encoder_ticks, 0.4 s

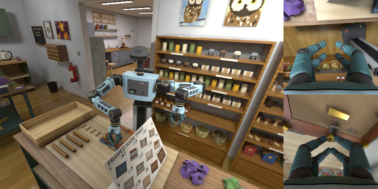R joints 71 21 -83 87 -118 84 153, 521 -35 64, 21 1 -98, -6 100 0, 14, tips 18 -16 130, 19 14 130, -19 5 130, -19 -5 130. L joints 67 101 -56 132 -79 96 -76, 320 372 211, 0 0 -100, -32 -95 0, 21, tips 18 19 131, 19 -19 131, -19 -19 131, -19 19 131. Torso joints 723. Base. Camera 1159 336 787, -87 -25 -42, -29 96 4
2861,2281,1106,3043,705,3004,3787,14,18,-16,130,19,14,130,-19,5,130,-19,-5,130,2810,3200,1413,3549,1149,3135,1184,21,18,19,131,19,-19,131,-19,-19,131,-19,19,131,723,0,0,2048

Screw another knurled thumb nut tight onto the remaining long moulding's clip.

2857,2275,1110,3043,686,3027,3893,0,18,-4,125,17,-7,120,-19,-14,118,-19,16,118,2810,3200,1413,3550,1149,3135,1185,21,18,19,131,19,-19,131,-19,-19,131,-19,19,131,723,0,0,2048
